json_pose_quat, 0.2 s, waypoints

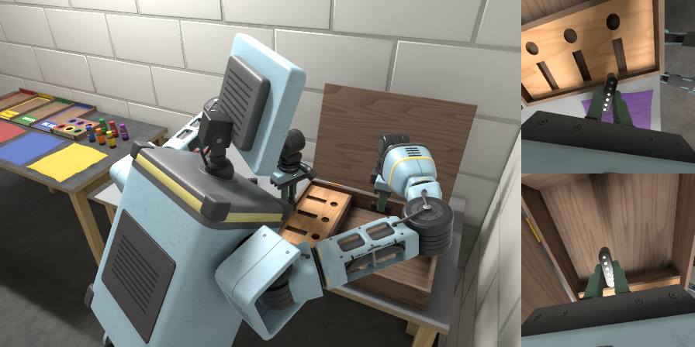R 579 -196 156, 0 1 -100, -94 -35 -1, 17. L 408 35 142, 0 0 -100, -99 14 0, 17. Base. Camera -277 -628 891, 54 63 -56, 74 -67 -3
{"right": {"position": [0.579, -0.196, 0.156], "rotation": [0.004, -0.822, 0.570, 0.000], "gripper": 0.017}, "left": {"position": [0.408, 0.035, 0.142], "rotation": [0.000, 0.655, -0.756, -0.001], "gripper": 0.017}, "base": [0.000, 0.000, 0.000]}

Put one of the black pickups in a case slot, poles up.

{"right": {"position": [0.579, -0.196, 0.155], "gripper": 0.000}, "left": {"position": [0.403, 0.017, 0.140], "rotation": [-0.001, 0.703, -0.712, 0.001], "gripper": 0.000}, "base": [0.000, 0.000, 0.001]}
